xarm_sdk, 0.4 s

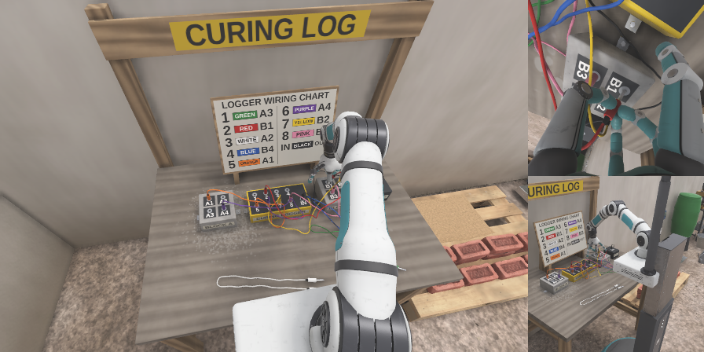R 669 -250 113, -9 -17 -98, 88 -47 0, 9, tips 0 -12 133, 89 -29 145, 7 9 130, -8 12 133, -88 -29 146. Base. Camera 20 172 976, 63 -12 -76, -18 -98 0
arm.set_servo_cartesian([668.9, -249.9, 112.9, 179.7, 11.2, 62.0])
arm.set_gripper_position(47)
arm.move_thumb(0.0, -12.1, 132.8)
arm.move_index(88.6, -29.1, 144.8)
arm.move_middle(6.5, 8.6, 130.3)
arm.move_ring(-7.6, 12.0, 132.6)
arm.move_little(-88.0, -29.2, 145.9)
base.move(0.0, 0.0, 0.0)

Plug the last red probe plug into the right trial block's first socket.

arm.set_servo_cartesian([671.1, -253.5, 104.1, 179.5, 10.6, 61.9])
arm.set_gripper_position(0)
arm.move_thumb(0.0, -7.4, 129.5)
arm.move_index(88.7, -29.2, 144.7)
arm.move_middle(5.8, 8.2, 130.0)
arm.move_ring(-4.9, 7.7, 129.6)
arm.move_little(-89.4, -29.0, 144.7)
base.move(0.0, -0.1, 0.0)
